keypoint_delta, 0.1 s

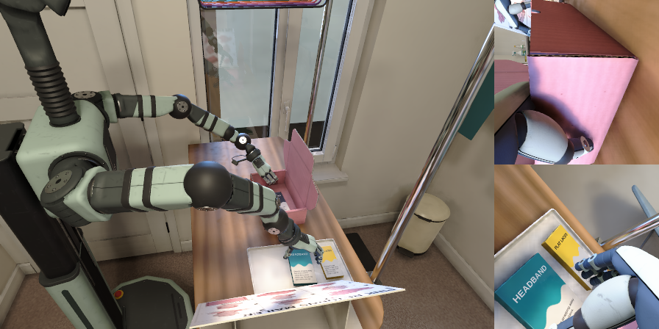R 175 746 527, -1 100 0, 100 1 6, 81, tips 13 -8 104, 18 87 105, 3 86 105, -11 87 103. L 109 776 911, 57 82 7, -29 12 95, 4, tips 7 -30 104, 18 -46 104, 4 -48 104, -11 -50 102. Base. Camera 1661, 1 60 80, 100 -1 0

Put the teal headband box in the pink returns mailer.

R501531501499500499499500499t500500500i500500500m500500499r500500500 L500500500502500496500501504t504482494i499507497m500506497r500504498 B500500500
